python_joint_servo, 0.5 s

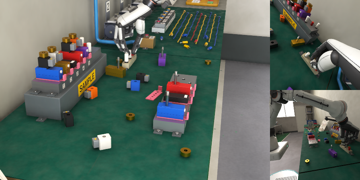R joints 25 36 78 24 55 -85, 748 -191 58, 0 0 -100, 91 40 0, 4, tips 21 53 176, 34 77 178, 8 80 177, -14 58 86, -30 58 77. Torso joints 396. Base. Camera 350 1157 517, 24 -88 -41, -96 -27 2
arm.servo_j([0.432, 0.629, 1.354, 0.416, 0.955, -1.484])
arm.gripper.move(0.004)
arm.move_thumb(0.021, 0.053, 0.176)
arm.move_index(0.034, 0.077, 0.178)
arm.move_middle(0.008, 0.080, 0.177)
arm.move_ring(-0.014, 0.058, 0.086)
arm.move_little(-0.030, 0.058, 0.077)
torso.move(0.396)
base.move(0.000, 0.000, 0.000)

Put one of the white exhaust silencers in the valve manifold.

arm.servo_j([0.432, 0.603, 1.340, 0.381, 1.001, -1.471])
arm.gripper.move(0.000)
arm.move_thumb(0.023, 0.073, 0.169)
arm.move_index(0.032, 0.068, 0.175)
arm.move_middle(0.008, 0.071, 0.173)
arm.move_ring(-0.014, 0.059, 0.080)
arm.move_little(-0.031, 0.059, 0.073)
